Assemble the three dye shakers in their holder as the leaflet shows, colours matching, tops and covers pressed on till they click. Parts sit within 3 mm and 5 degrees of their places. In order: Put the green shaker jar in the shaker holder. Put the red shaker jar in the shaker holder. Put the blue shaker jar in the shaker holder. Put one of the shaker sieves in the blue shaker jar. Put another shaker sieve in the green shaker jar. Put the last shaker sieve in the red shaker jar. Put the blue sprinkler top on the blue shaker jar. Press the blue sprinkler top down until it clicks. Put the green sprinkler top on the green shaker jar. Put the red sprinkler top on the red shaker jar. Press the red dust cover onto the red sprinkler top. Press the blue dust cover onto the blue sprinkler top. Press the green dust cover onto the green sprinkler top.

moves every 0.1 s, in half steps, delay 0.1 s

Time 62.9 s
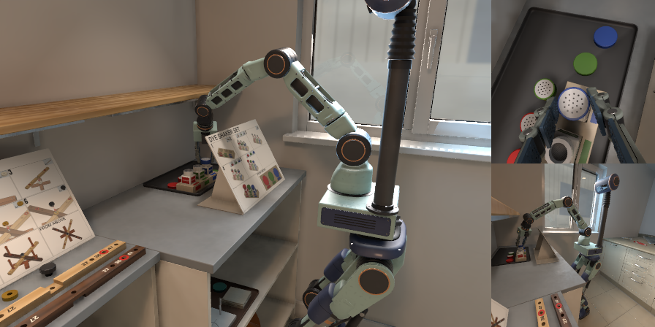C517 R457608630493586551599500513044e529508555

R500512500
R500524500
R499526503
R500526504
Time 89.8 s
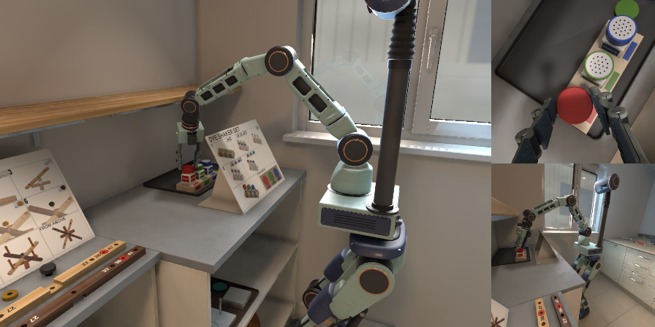C517 R443607599485591538593499537051e529506547

hold
hold
R501498502
R503484503
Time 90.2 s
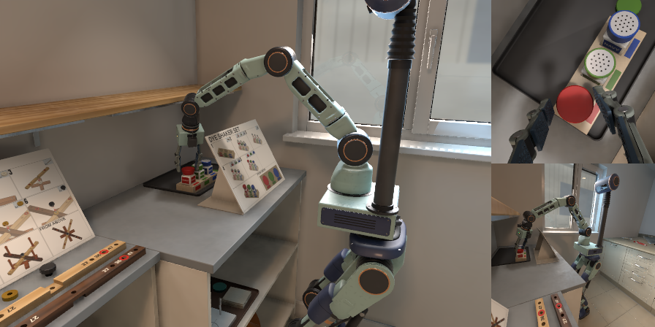C517 R443608599485592537593500537061e528506547

R507468510503502501500
R519466533505504502500
R532476560508508503500
R543488584508512503500
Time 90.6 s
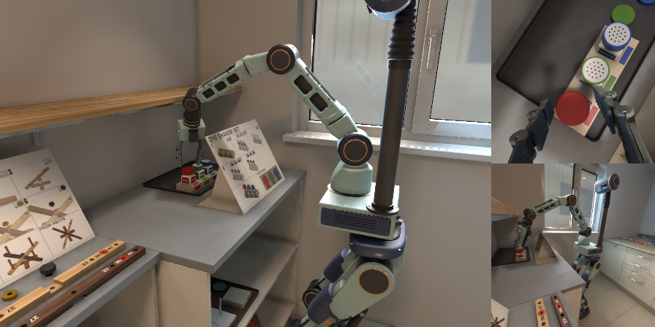C517 R445603602485591539593500536061e531504547

R545500594507516501507e508500529
R543508601507518501500
R542514602505518502500
R543518599505516502500
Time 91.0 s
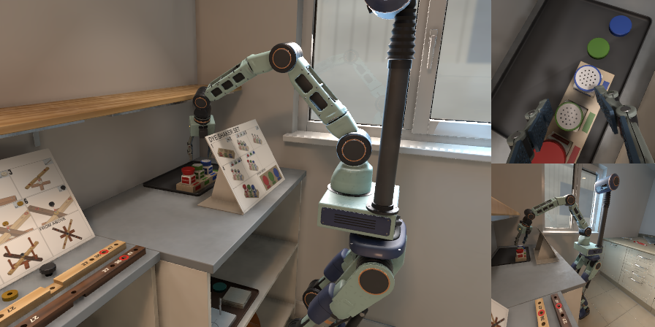C517 R454602622488588546597500525069e533504553

R544524597504516500500
R548534592502518499500
R551540589500518500500
R551548585500516500500
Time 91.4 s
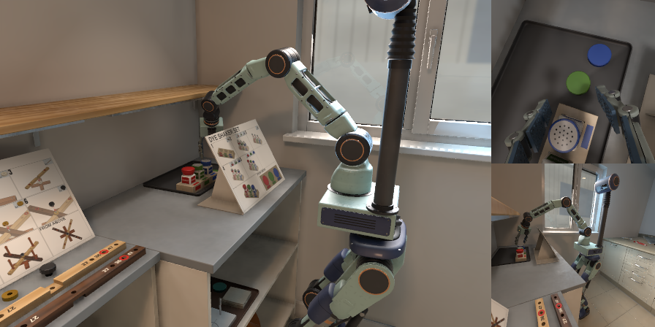C517 R464608643494587549599500512068e531508561

R549550579498514501500
R543548569496512500500
R534536553496510502500
R519520529498506501500
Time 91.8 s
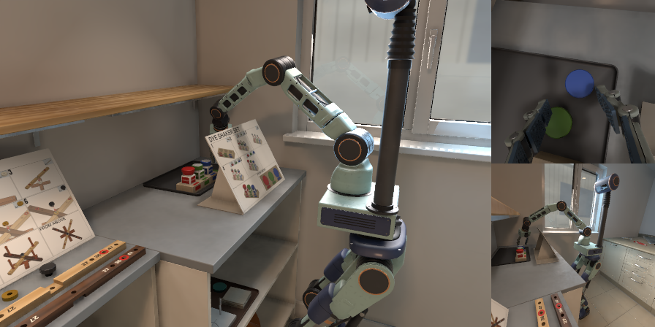C517 R474618661500588547600500501068e530516572

R506506508
hold
hold
R499510507
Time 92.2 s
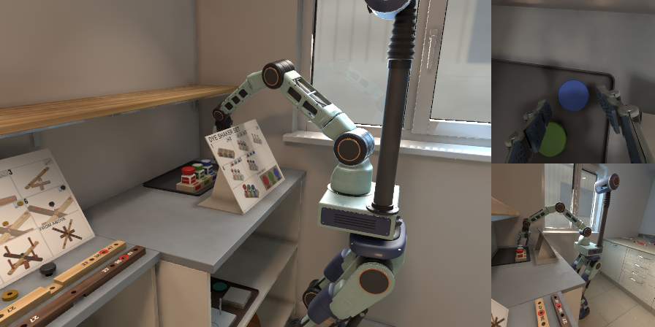C517 R477621664500589546600500498068e530518575

R499522513
R499530518
R499530518
R499524513
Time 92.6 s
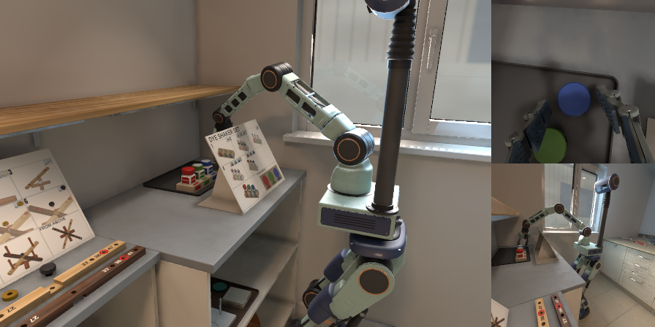C517 R477625667501589546600500498068e528521577

R499514507
R499506503
hold
hold
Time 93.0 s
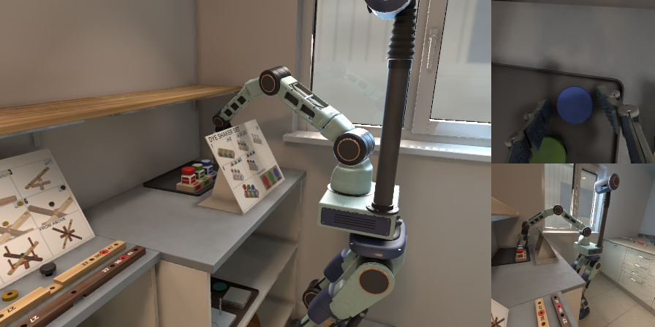C517 R477628669501589546600500498068e527524579

R500500500502500499460
R500500500502500499460
R500500500500500500460
R502500499500500500460
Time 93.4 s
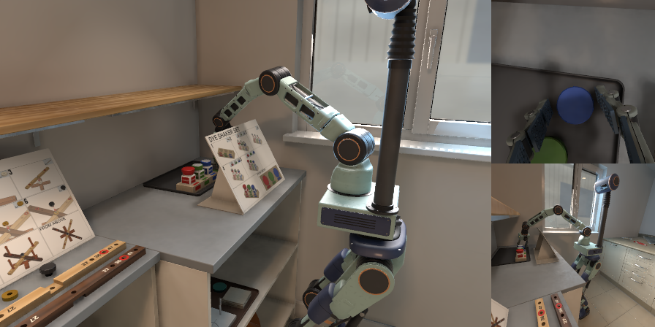C517 R476629669501588547600500498062e527524578

R500500500500500500460
R500500500500500500490
R500498500500500500490
R499480498500500500490
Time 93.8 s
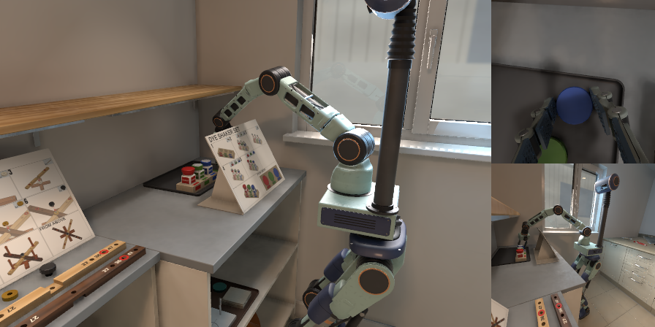C517 R477629669501588547600500498051e527524578

R496460491
R487446469503496501500
R476440445506490499500
R469436428511488500500
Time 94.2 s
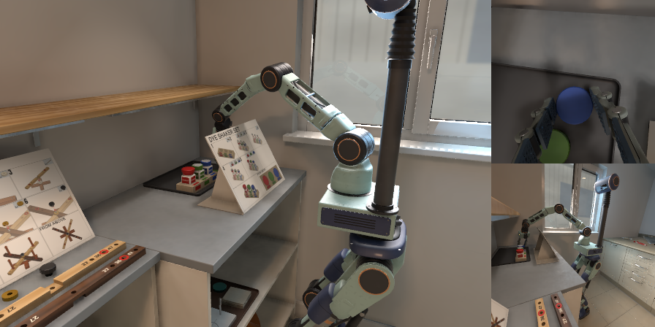C517 R475621666499588548600501500051e529519575

R463438420513486499500e512450432
R461442414513484499500e514454431
R461448414511484500500
R463462418512486502500
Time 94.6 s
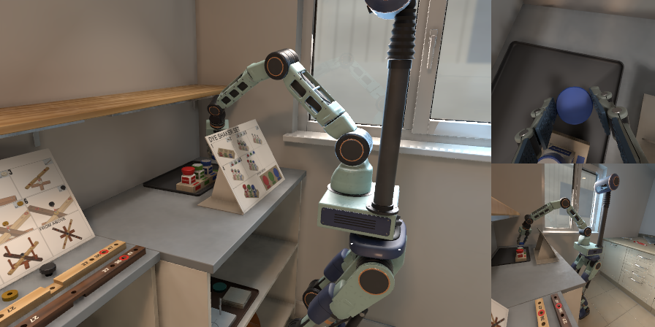C517 R468608649494583555599500511051e531508560

R462474423512486502500
R465496434512488502500
R472512449509490501500
R484514472504494500500
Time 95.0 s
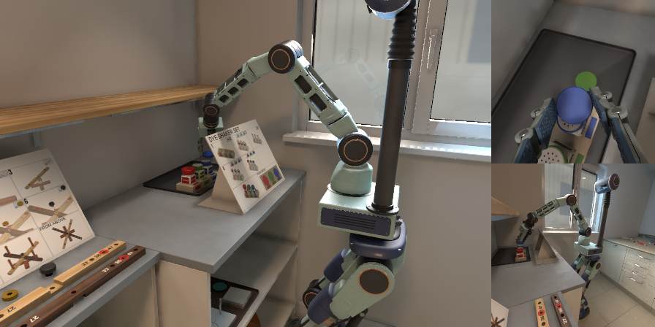C517 R460602632486578561598500521051e532503547

hold
hold
hold
hold
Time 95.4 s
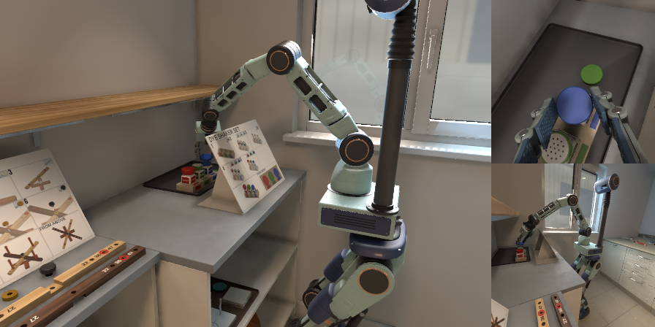C517 R458604629485577562597500524051e531504544

R501510502
R502520504
R501518506
R499506507
